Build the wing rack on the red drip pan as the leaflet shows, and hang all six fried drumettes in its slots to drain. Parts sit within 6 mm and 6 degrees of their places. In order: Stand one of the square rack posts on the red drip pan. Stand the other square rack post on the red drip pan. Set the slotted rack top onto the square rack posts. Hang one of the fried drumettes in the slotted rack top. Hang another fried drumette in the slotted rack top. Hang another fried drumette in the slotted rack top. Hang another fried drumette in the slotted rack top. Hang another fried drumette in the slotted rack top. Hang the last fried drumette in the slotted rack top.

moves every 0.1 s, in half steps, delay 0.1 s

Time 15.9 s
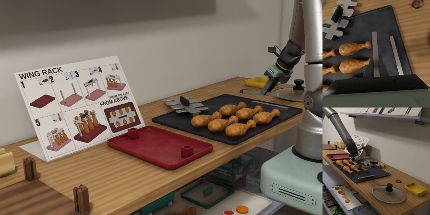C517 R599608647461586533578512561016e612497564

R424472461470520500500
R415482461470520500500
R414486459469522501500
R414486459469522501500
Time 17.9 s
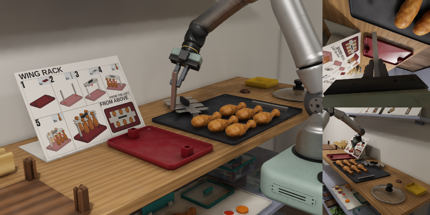C517 R505588601458579456587522455016e584502564

R412482463472522502500e462518505
R413482461472522502500
R415484464472520502500
R422490465474518502500
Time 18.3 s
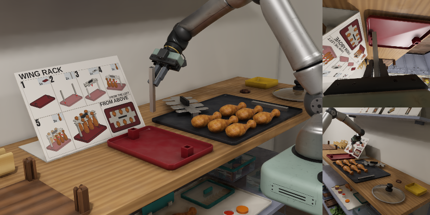C517 R483584591449567446577508437016e573508566

R432498464480516502500
R449510465487510501500
R465522470493504501500
R481526482
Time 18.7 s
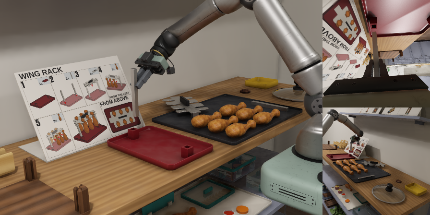C517 R471586583445560443572500431016e568511566

R493524493
R499514499
R499506501
hold
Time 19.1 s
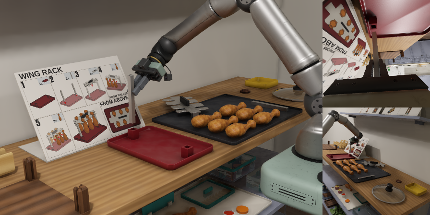C517 R470590582444560443572500431016e567512567

R501500501
hold
hold
R503512503500502500500
R503524506
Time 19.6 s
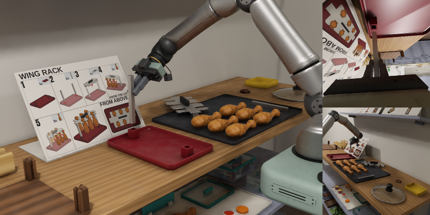C517 R470591583444560443572501430016e567512567

R501526504
R501520501
R503516500
R500514500
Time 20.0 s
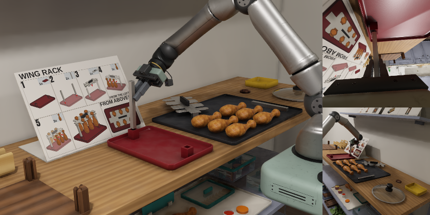C517 R471595583444560443571501430016e565513569

R500508500
hold
hold
R500518500
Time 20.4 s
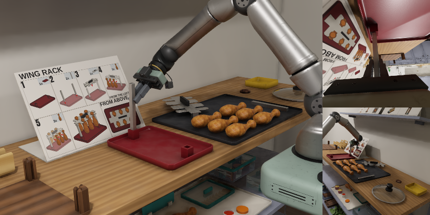C517 R471597583444560443571501430016e565514569

R500534500
R500536500
R503528500
R501516501
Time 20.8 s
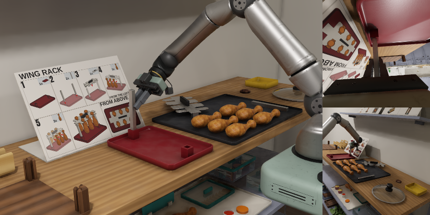C517 R471604583444560443571501430016e563517571

hold
R501502501500500497500
hold
hold
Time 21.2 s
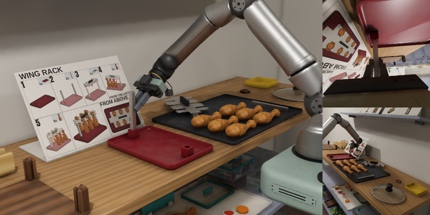C517 R471604583444560443571500430016e563517571

R500502500501500499528
R500500500
hold
R501496501
R514480512503498500500
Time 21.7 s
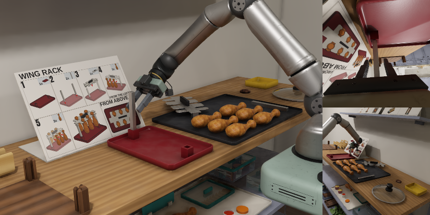C517 R471604583444560443571500430044e563517571

R527464524506496500500
R541454533508492500500
R553456541513490499500
R572474543521486500500
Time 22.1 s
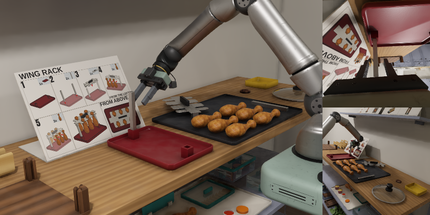C517 R476597588446563444574503432044e567513570

R587496539527480500500
R593508540530478500500
R593512540531478499500
R592512538530480497500
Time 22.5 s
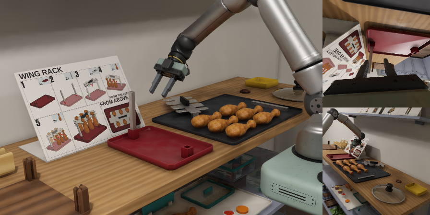C517 R497595599453574452583518447044e578506568

R590512540528480498500
R592510541530478500500
R592510541531478499500
R592510538530480497500
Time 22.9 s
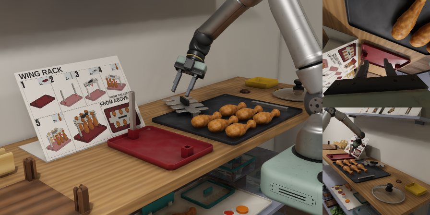C517 R515597607459583462589527463044e584503566

R592510541528480498500
R592510541530478500500
R590510540531478499500
R590508540531480499500
